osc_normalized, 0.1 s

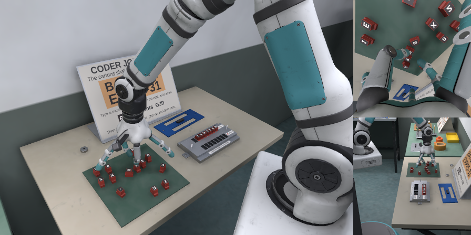R 519 -62 62, 1 -2 -100, 69 -73 2, 91, tips 0 -23 146, 112 -36 129, 12 16 147, -69 95 129, -112 -36 129. Camera 174 427 604, 33 -77 -55, -90 -43 6

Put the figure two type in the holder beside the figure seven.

[0.076, 0.141, -0.006, 0.001, 0.004, 0.000, -0.15, 0.000, 0.000, 0.000, 0.000, 0.000, 0.000, 0.000, 0.000, 0.000, 0.000, 0.000, 0.000, 0.000, 0.000, 0.000]
